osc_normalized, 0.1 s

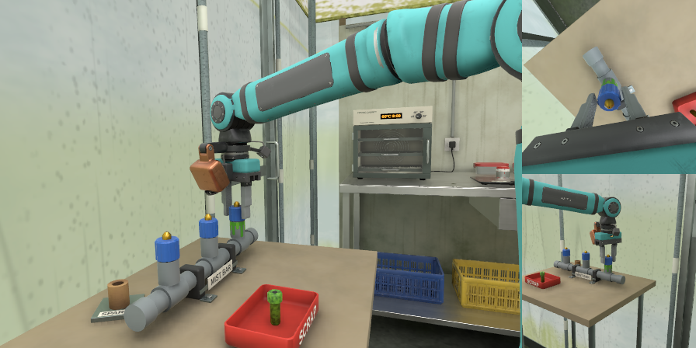R 619 -158 113, 1 0 -100, -99 17 -1, 46. Camera 192 473 277, 49 -86 -10, -87 -49 -3

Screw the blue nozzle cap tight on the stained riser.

[0.000, 0.000, 0.000, 0.000, 0.000, -0.005, 0.90]
